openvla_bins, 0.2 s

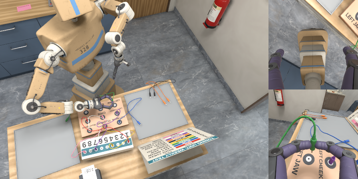R -145 78 1319, 89 -13 44, 37 76 -53, 5, tips 0 -11 129, 0 10 130. L -104 -139 1350, -3 48 88, -50 75 -43, 126, tips 0 75 146, 0 -74 147. Base. Camera 1310, 3 -48 -88

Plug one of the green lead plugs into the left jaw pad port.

133 134 145 147 136 135 0 128 128 128 128 128 128 128 128 128 128 128 128 255 128 128 128 128 128 128 128 128 128
